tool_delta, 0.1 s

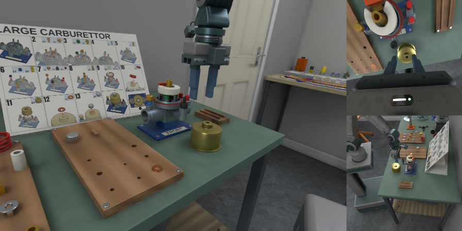R 82 127 499, 0 100 0, 84 0 53, 42. Camera 243, 3 36 93, 100 -7 0

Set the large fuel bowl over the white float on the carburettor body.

R480506523500500502500
